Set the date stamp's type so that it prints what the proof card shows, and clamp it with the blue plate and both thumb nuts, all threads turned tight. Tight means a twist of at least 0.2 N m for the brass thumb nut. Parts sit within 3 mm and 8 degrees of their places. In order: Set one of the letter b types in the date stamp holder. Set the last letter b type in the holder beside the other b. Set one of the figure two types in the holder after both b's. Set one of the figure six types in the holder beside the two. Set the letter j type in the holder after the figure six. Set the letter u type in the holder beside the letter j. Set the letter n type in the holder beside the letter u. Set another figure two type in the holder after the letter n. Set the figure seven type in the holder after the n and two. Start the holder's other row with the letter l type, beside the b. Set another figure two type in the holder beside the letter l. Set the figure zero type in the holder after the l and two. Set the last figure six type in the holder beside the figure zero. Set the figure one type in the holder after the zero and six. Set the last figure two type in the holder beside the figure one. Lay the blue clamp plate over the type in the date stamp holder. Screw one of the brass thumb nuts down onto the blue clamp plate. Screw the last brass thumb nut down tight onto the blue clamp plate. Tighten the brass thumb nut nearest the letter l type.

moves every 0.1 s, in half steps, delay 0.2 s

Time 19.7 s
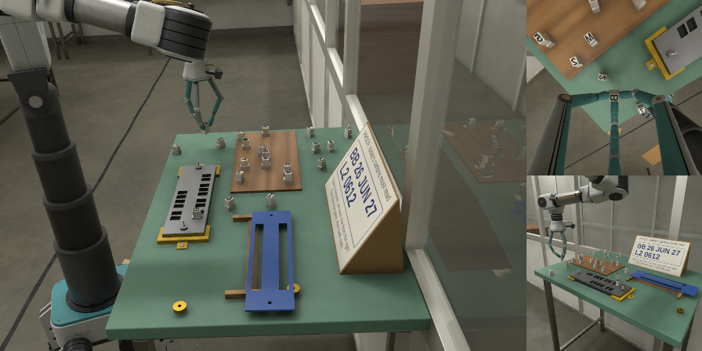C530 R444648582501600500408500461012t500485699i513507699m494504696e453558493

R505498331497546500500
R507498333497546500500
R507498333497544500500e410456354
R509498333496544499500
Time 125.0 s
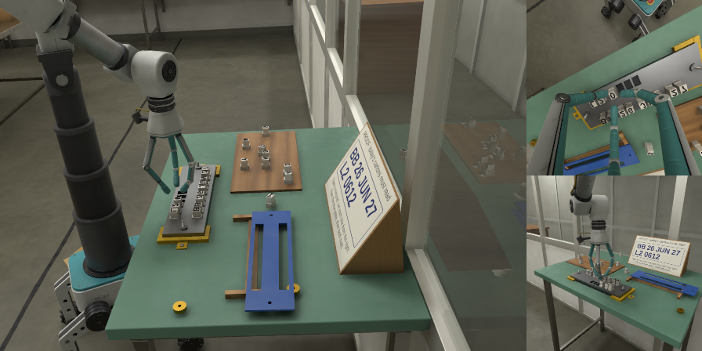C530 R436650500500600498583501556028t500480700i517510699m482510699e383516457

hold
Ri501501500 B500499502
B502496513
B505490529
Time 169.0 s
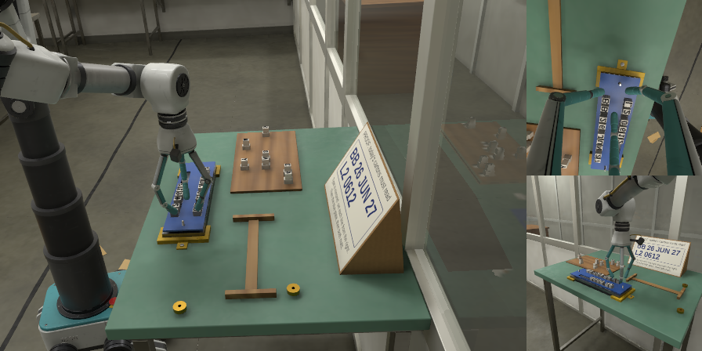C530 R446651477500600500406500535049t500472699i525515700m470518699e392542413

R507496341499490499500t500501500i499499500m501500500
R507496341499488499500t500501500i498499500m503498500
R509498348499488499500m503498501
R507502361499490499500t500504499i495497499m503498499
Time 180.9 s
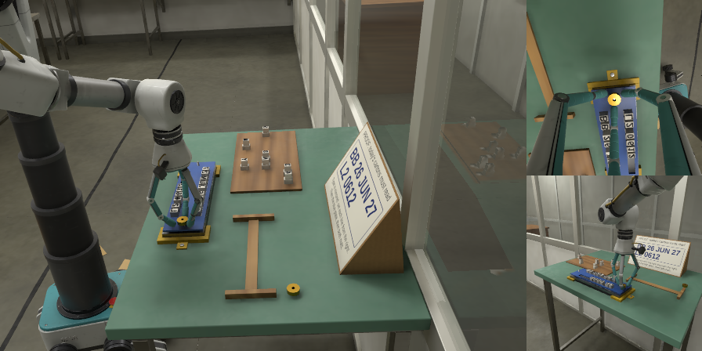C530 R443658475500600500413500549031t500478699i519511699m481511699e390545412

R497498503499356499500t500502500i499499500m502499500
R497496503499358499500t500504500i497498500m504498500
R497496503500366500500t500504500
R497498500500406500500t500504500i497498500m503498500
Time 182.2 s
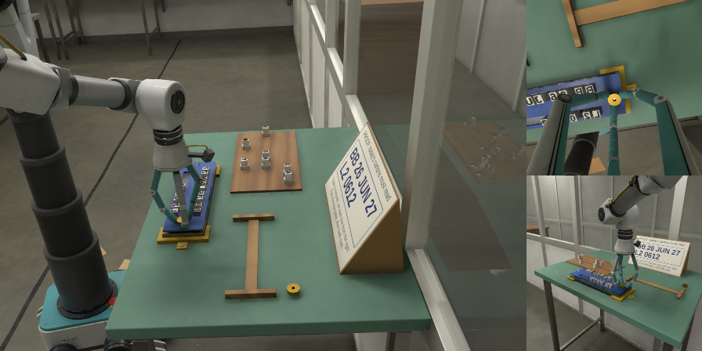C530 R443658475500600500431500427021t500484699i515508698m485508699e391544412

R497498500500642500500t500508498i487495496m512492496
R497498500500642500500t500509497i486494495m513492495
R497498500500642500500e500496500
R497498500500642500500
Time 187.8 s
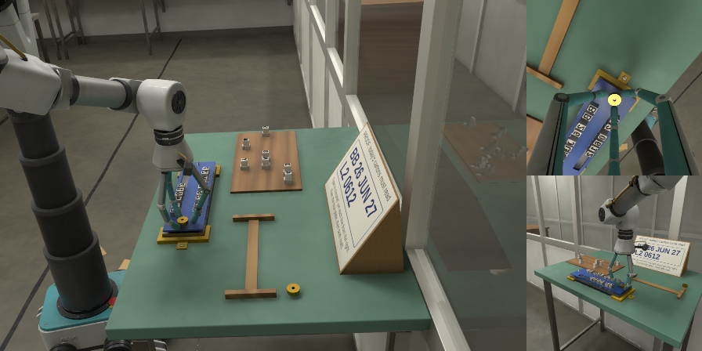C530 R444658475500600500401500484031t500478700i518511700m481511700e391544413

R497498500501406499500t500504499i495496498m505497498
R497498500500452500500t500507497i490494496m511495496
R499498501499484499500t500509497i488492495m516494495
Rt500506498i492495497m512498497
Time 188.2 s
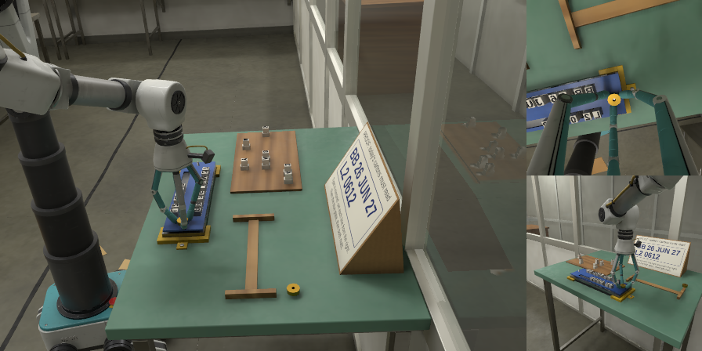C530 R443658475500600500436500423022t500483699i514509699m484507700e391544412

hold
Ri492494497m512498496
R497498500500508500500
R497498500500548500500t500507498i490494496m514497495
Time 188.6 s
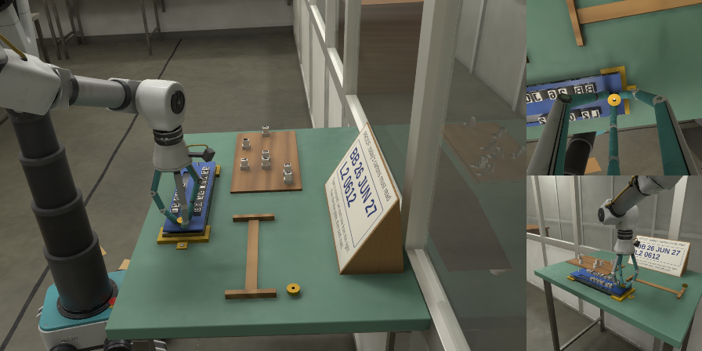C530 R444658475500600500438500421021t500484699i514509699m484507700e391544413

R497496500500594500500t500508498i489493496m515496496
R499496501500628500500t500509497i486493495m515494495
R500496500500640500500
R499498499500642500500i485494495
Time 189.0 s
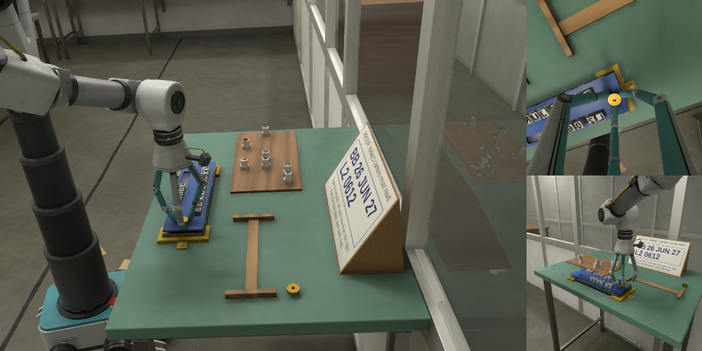C530 R443658475500600500421500439020t500484699i515507699m486509699e390544412

R497498500500642500500e499496499
R497496500500642500500
R497496500500642500500
R497498500500642500500
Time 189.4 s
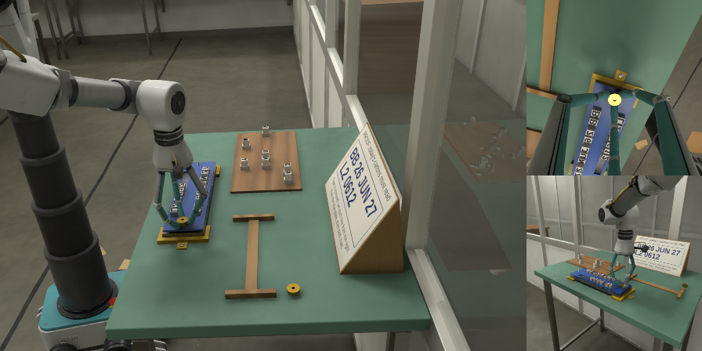C530 R444658475500600500402500520020t500484698i514508699m486509699e390545412

R496498502500642500500
R497496503500642500500i485495495m514492495
R497496503500642500500
R497496503500642500500
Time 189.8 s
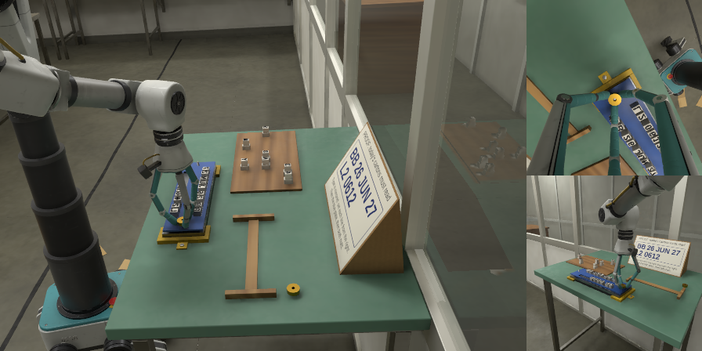C530 R444658475500600500462500593020t500484698i515508699m486509699e390545412

R497498503500642500500
R499498501500642500500e500496500
R499496501500644500500
R499496501500644500500
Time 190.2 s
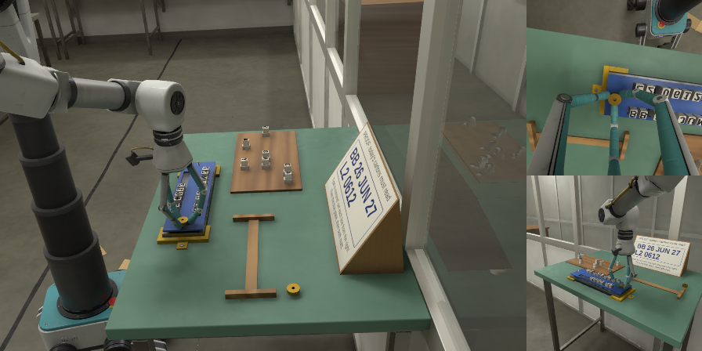C530 R443658475500600500537500593020t500484698i515508699m486508699e389546412

R499498501500642500500
R499496501500642500500
R500496503500642500500t500508498i484496495m513494495
R500496503500642500500
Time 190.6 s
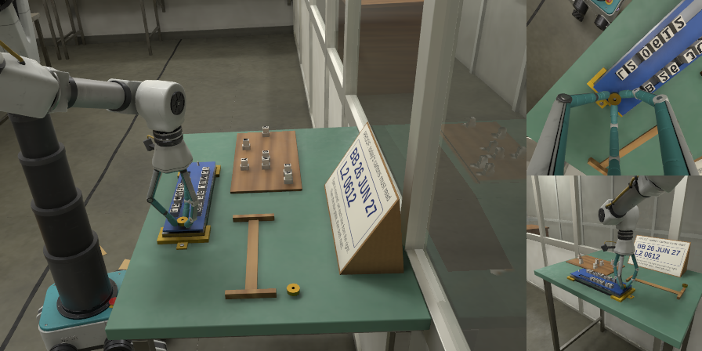C530 R443658475500600500598500521020t500484698i515508699m486508699e390546412

R499498501500642500500
R499498501499642499500
R499496501499642499500e497496497
R499496501499642499500
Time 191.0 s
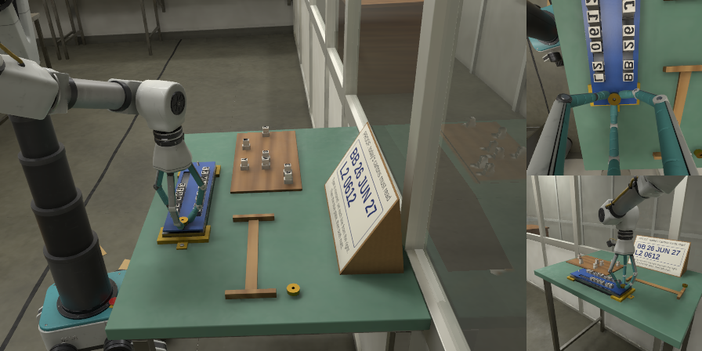C530 R443658475500600500579500438020t500484699i514508699m486508699e389547412

R500496500500636500500t500506498i488496496m511496496
R500498500500602500500t500502500i496499499m504499499
R500498500500562500500t500499500i501500500m500501500
R497498500500528500500t500499500i502501500m499500500
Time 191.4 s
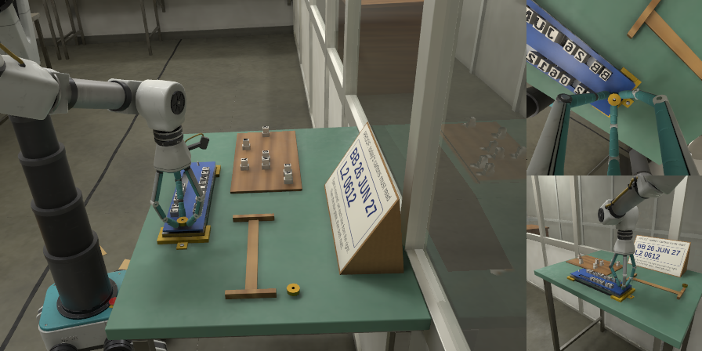C530 R443658475500600500506500400020t500483699i514508699m485508699e389547412

Rt500498500m499501500
Rt500498500i502502500m499501500
Ri502501500m499501500
hold
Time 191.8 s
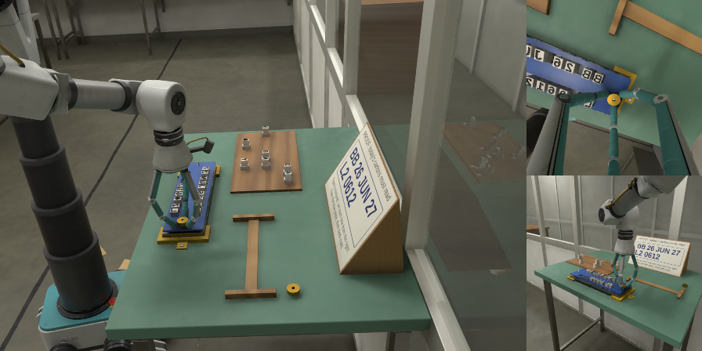C530 R444658475500600500488500401025t500481699i516509699m483509700e389547412

R497496503499492499500i502501500m498501500
R499496501499452499500t500499500
R499498501500406500500m499501500
R499498501500372500500t500499500
R497498503500360500500
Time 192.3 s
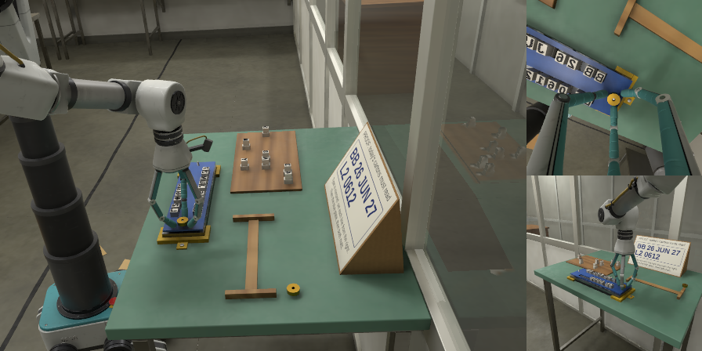C530 R444658475500600500504500400030t500479699i519511699m481510700e389547412

R497496503500356500500
R497496503500356500500e501490499
R497498500500356500500
R497498500500356500500
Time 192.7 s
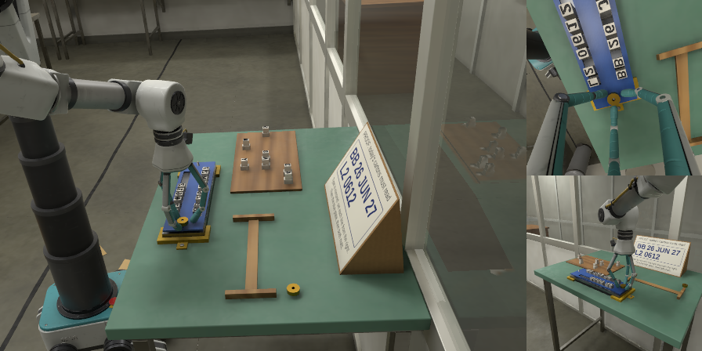C530 R444658475500600500577500437031t500479699i519511699m481511700e389547412

R496498502500356500500
R497498503500356500500
R497498503500358500500
R499498501500358500500
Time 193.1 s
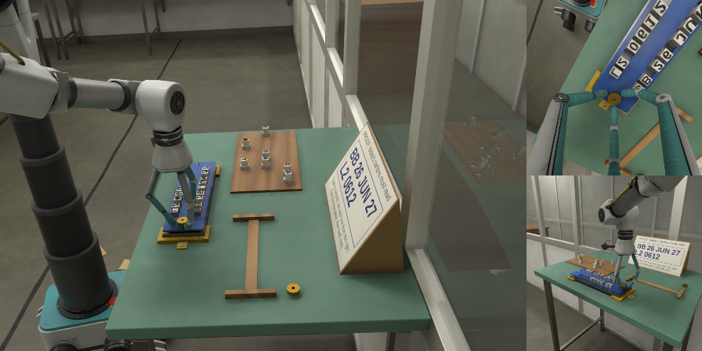C530 R443658475500600500598500520031t500479699i519511699m481511700e389546412

R499498501499356499500
R499498501499356499500e503492500
R497496503499356499500
R497496503499356501500
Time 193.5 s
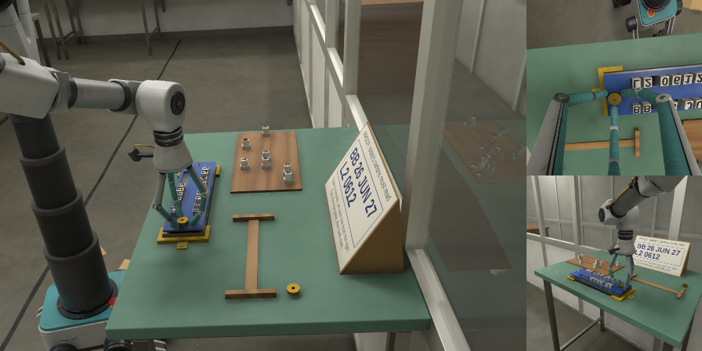C530 R444658475500600500557500582031t500479699i519511699m481511700e389546412

R496498502499356501500
R496498502500356500500
R499498501500358500500
R499496501500358500500
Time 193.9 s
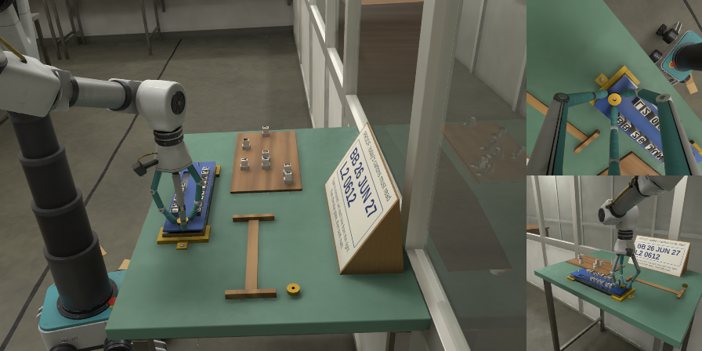C530 R443658475500600500462500592031t500479699i519511699m481511700e390545412

R499498501500356500500
R497498503500356500500
R496498502500356500500
R496496502499356499500t500502500i498499500m503499500e503488500
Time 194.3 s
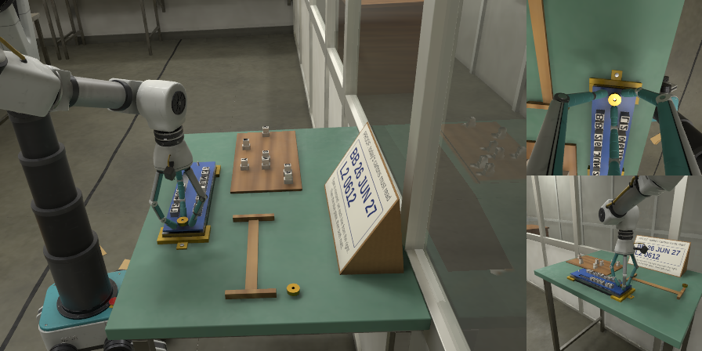C530 R444658475500600500404500529031t500479699i519511699m481511700e390545412

R499496501500356500500t500504500i496498500m505497500
R499496501501364499500t500504500i496498500
R499498501500406500500t500501500i498499499m502499499
R497498500500452500500t500504499i494496498m508496497
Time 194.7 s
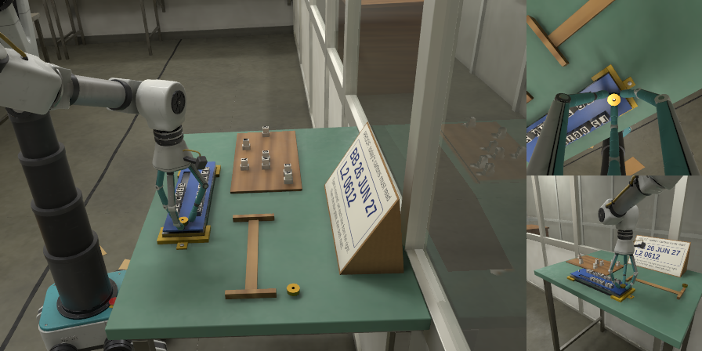C530 R444658475500600500417500445025t500482699i516510699m484509700e391544413

Rt500508497i489494496m513494495
Rt500506498i492495498m511496497
hold
R499498501500508500500m511496497
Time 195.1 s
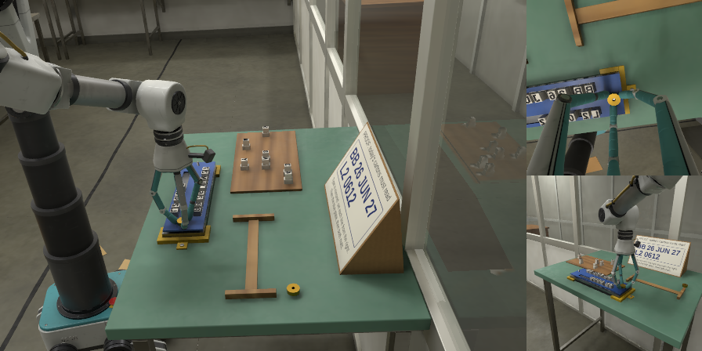C530 R443658475500600500438500422021t500483699i513509699m484507699e391544413

R499498501499548499500i494495497
R499498501499594499500
R499498501500628500500t500506498i491495497m512495496
R497498500501640499500t500507498i489495496m512493495
R499498499500642500500t500508498i487494496m513492495
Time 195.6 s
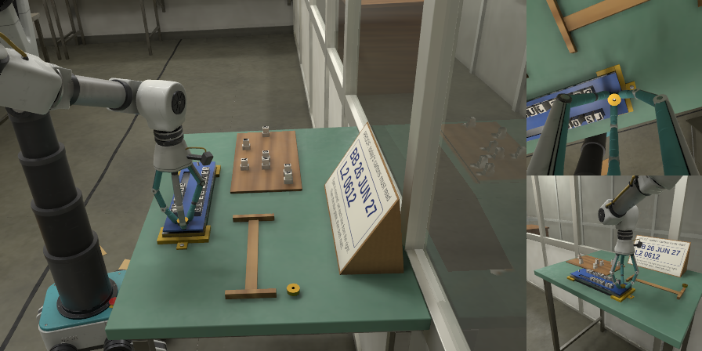C530 R443658475500600500420500440021t500483699i515508699m485508699e391544413

R497496500499642499500t500507498i487494495m512491495
R497498500500642500500m512492495
R497498500500642500500
R497498500500642500500
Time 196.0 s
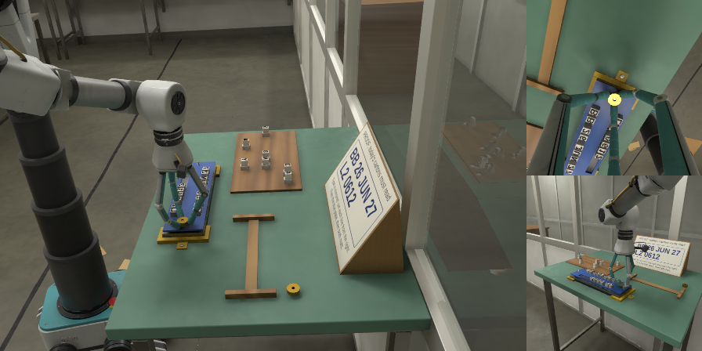C530 R444658475500600500402500521020t500484698i514508699m485508699e390545413

R499496501500642500500
R499496501500642500500e500498500
R499496501500642500500
R499496501500642500500i486495496
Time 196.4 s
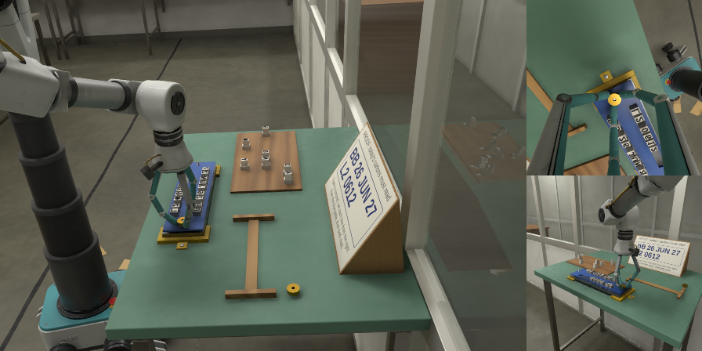C530 R444658475500600500453500588020t500484698i514508698m485508699e390545412

R499498501500642500500
R499498501500642500500
R499496501500642500500
R499496501500642500500
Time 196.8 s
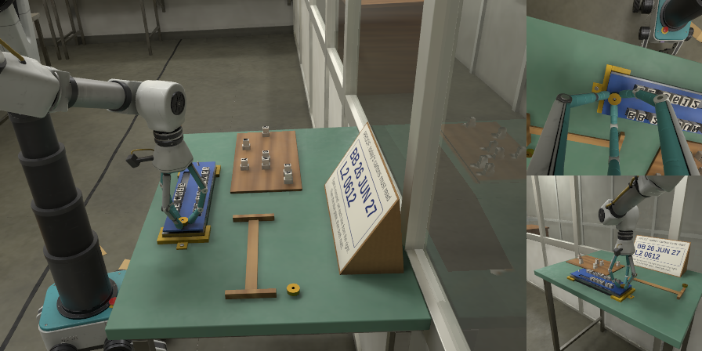C530 R444658475500600500527500596020t500484698i515508699m486508699e390546412

R499498501500642500500
R499498501500642500500e499496499
R499496501500642500500
R499496501500642500500
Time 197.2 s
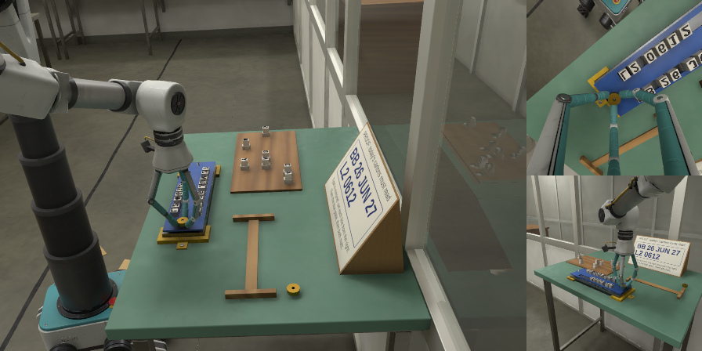C530 R444659475500600500595500531020t500483699i515508699m486507699e389546412

R499498501499642499500
R497498503499642499500
R497496503500642500500
R499496501500642500500
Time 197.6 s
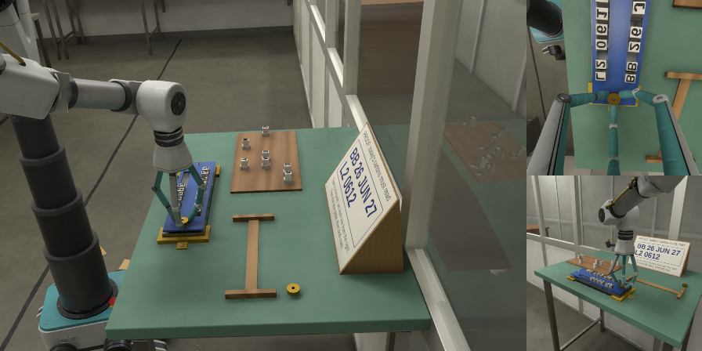C530 R444659475500600500590500457020t500483699i514508699m485506699e389546412

R499496501500636500500t500506498i490497497m509495497
R499496501499602499500t500502499i497499499m503498499
R499498501499562499500t500499500i501500500m500501500
R499498501500528500500t500499500i502500500m500501500
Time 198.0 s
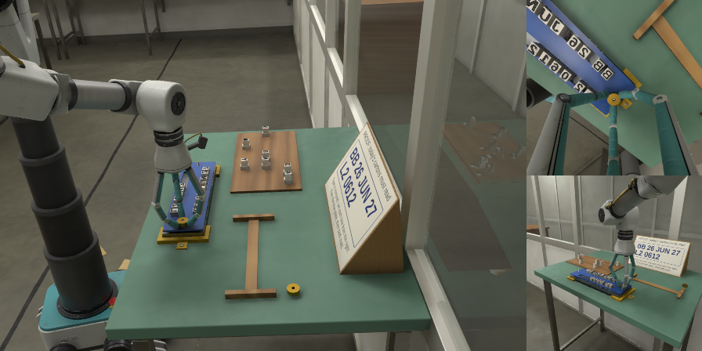C530 R443659475500600500515500401020t500483699i513508699m484506699e389547412

Rt500498500i502501500m499501500
hold
Ri501501500
hold
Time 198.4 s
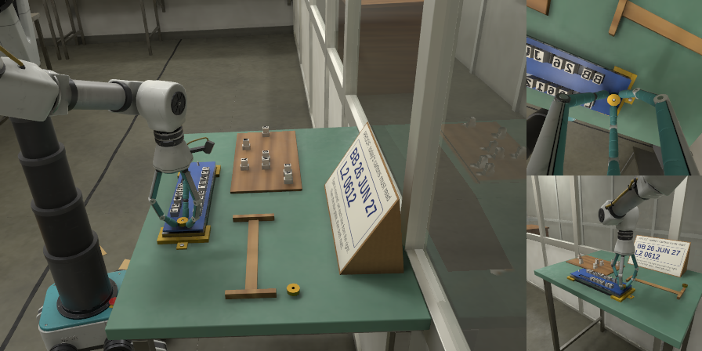C530 R444659475500600500487500401024t500481699i515508699m483508699e389548412

R496496502499492499500e503490500
R496496502499456499500
R497496503500412500500i501501500m499501500
R497498503500382500500t500499500i502501500
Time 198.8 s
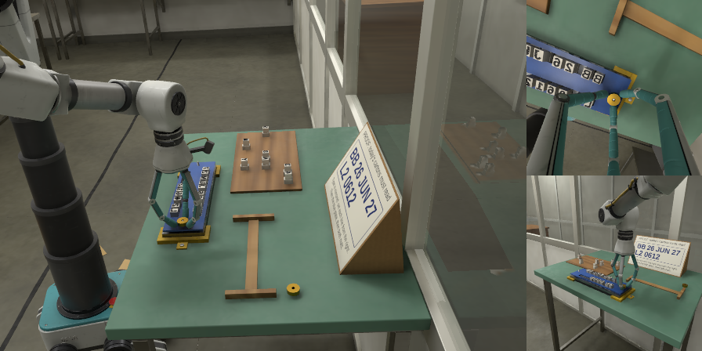C530 R444659475500600500490500400026t500480699i516509699m482508699e389547412

R499498501500372500500
R499498501500370500500t500499501m500501500
R497498503500370500500t500499501i501501501m500501500
R497498503500368500500
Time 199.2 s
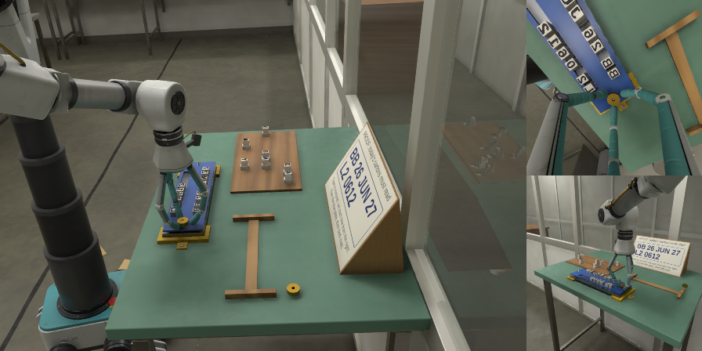C530 R444658475500600500548500412029t500479699i518510699m481509699e389547412

R497498503500368500500m499501500
R497498500500368500500
R497498500500370500500t500503500i497498500m503499500
R497498500500370500500t500505500i495497500m504498500
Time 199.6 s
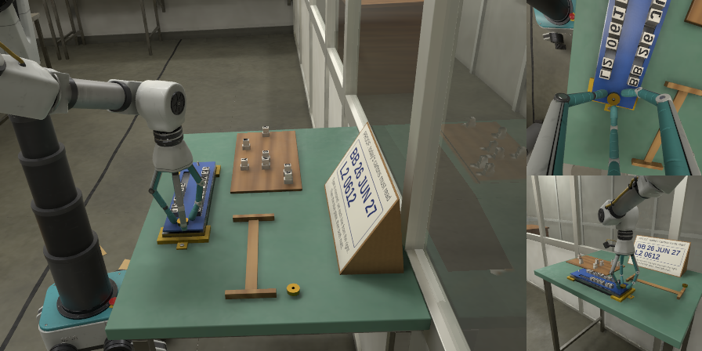C530 R444659475500600500599500483031t500478700i519511700m481510699e389547412

R497496503500376500500t500505500m504498500e504492501
R497496503500412500500t500503499i496498498m503498499
Rt500507497i491495496m507496497
R499498501t500510496i487492495m513493495
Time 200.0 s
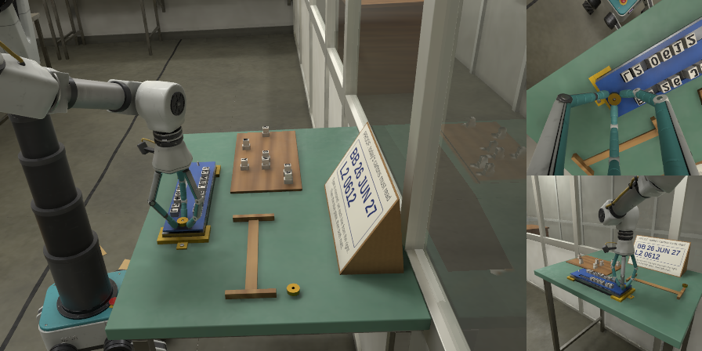C530 R443659475500600500582500557023t500482700i516509700m485509699e389546412

Rt500510497
Ri488491495m512495496
R497496503499506499500
R497496503499542499500
R497496503500584500500m512496496
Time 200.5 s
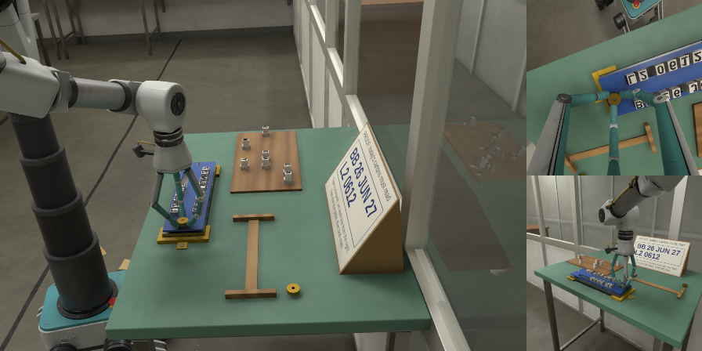C530 R444659475500600501575500566020t500484699i514509699m486507698e390545412

R499496501500614500500
R499496501500626500500
R497498503500628500500
R497498503500628500500i487494495m510494496
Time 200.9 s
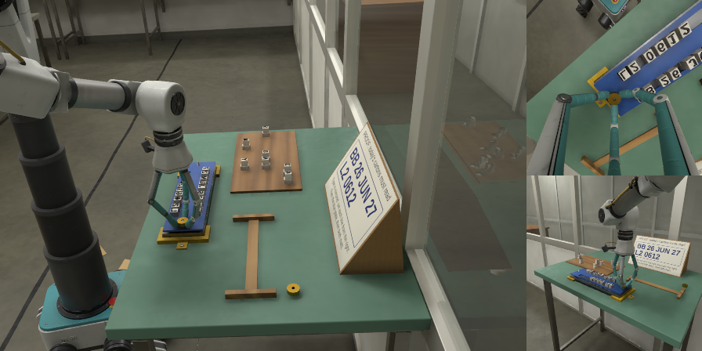C530 R444659475500600500595500531020t500483699i515508699m487508698e390546412

R499496504500628500500
R500496503500628500500
R500496503500628500500
R499496501499628499500e499496499
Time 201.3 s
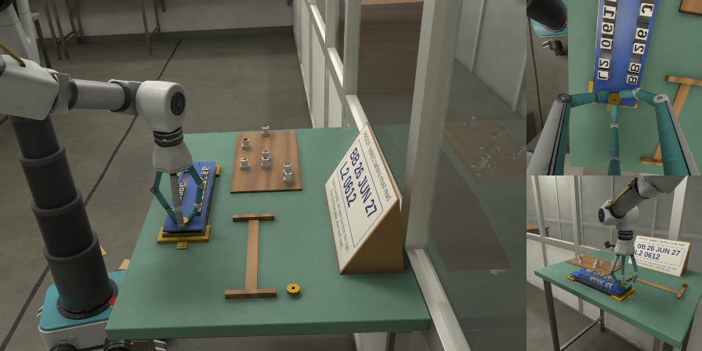C530 R443659475500600500593500463020t500483699i515508699m487508698e389547412

R499496501499628499500
R500496503499622499500t500507498i491494497m509496497
R499496501501594499500t500502499i497498499m503498499
R500496500501558499500t500499500i501500500m499500500
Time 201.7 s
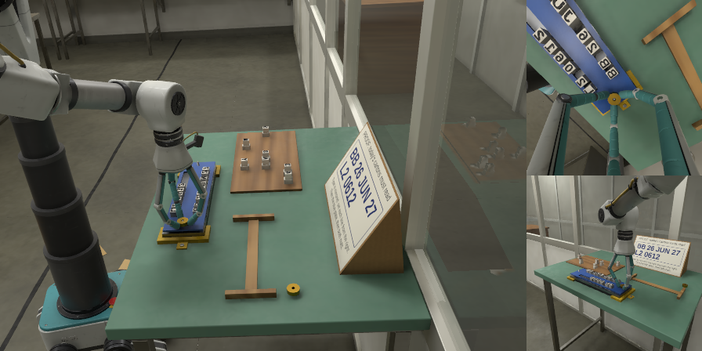C530 R443659475500600500540500408020t500483699i514508699m486508698e389547412

R500496500500526500500t500498500i501501500m499500500
Rt500498500i501501500m499500500
Ri502501500m499500500
hold
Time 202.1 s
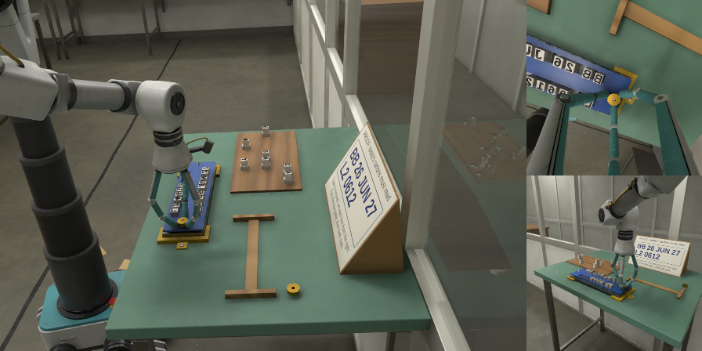C530 R443659475500600501488501401023t500482699i515508699m484509699e389547412

hold
R496478502
R499458501499498499500t500498500i502501500m498501500
R510454493499484499500t500496500i503502500m497503500
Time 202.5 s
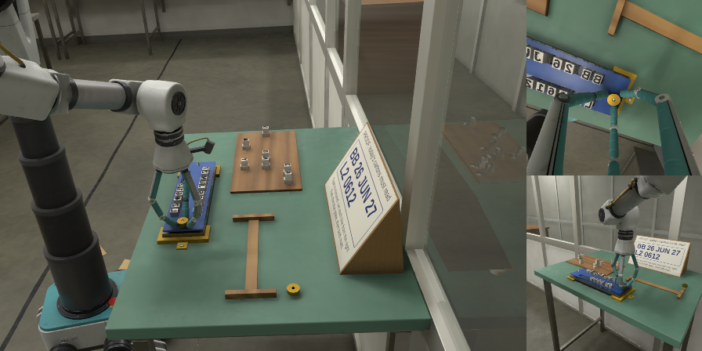C530 R444658475500600500486500401027t500480699i517509699m483509699e389547412

R521466481500466500500t500496500i503502500m496503500
R543482463500438500500i502502500
R562490449500412500500
R577494436500390500500i501501500
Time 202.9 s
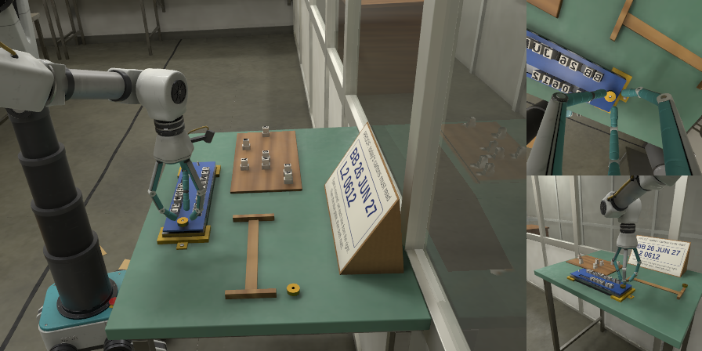C530 R445652474500600500495500400034t500477699i520511699m480511699e388544411

R586496430500378500500
R590496425500372500500t500499501e523502511
R591496424499370499500e530504515
R591496424499368499500
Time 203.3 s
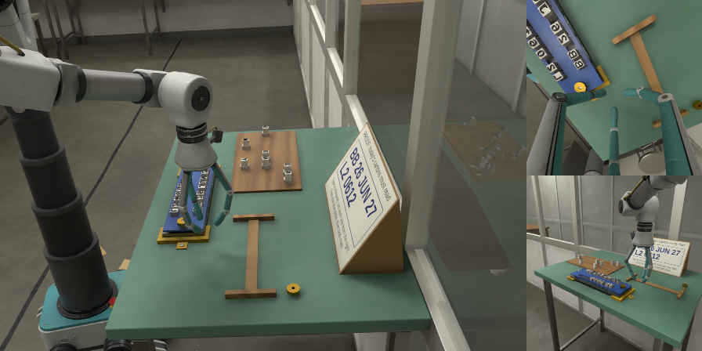C530 R461651461500600500561500421036t500476699i521513699m479512699e390544412

R590496425499368499500
R590494428499370499500
R589494427499372499500
R587496428499374499500
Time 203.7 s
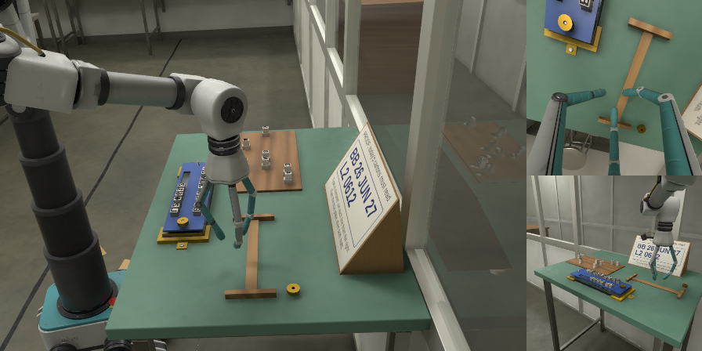C530 R477651447500600500599500489037t500475700i521513699m479512699e395546415

R586496430499374499500
R582502434499382499500e562518551
R573510440497394497500
R555532453497416497500
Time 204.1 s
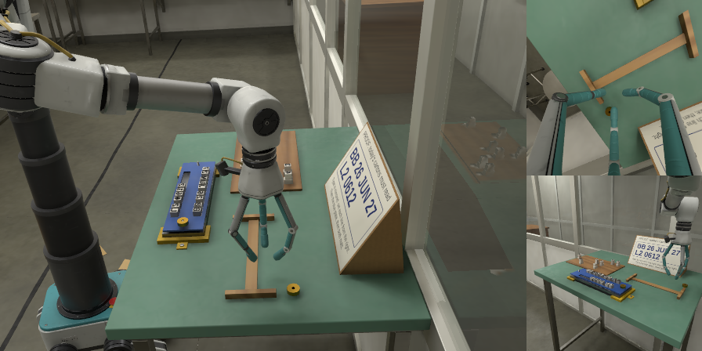C530 R494651434500600501579500561037t500475700i521513699m479512699e404550421

R537552466497440497500
R518550484499466499500
R505528494499484499500
hold
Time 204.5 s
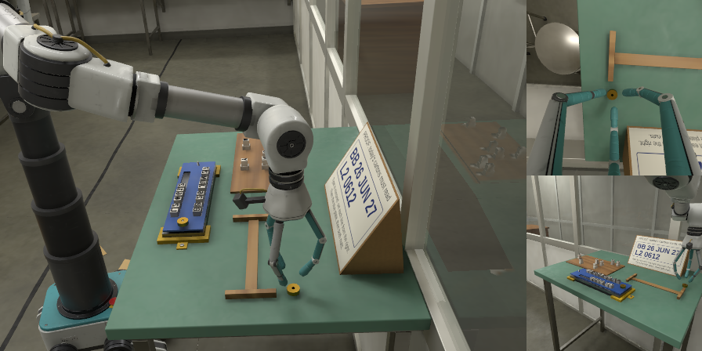C530 R504658426500600501541499591037t500475700i521513699m479512699e414554431

hold
hold
R499512501
R500526503
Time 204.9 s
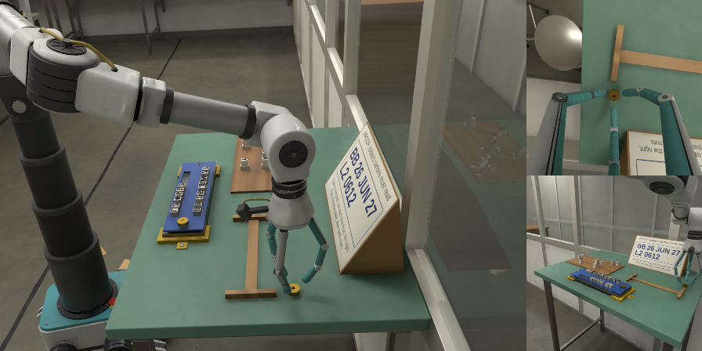C530 R504660426500600500537499593037t500475700i521513699m479512699e416556433

R499528504
R499520504t500504500i499499501m502499501
R497508503t500506500i494496501m506496501
R496504502t500506499i496498500m504498500
